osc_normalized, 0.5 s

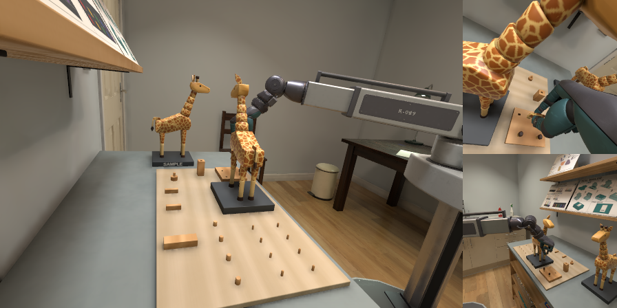R 739 -74 155, -5 10 -99, 100 2 -5, 0, tips 15 41 122, 17 56 121, 7 34 74, -8 28 65, -16 31 56. Camera 732 745 354, 4 -96 -28, -99 -7 10

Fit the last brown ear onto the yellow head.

[-0.157, -0.039, 0.389, 0.116, 0.105, -0.529, 0.99, 0.000, 0.000, 0.000, 0.000, 0.000, 0.000, 0.000, -0.005, -0.024, 0.000, 0.000, 0.000, 0.000, 0.000, 0.000]
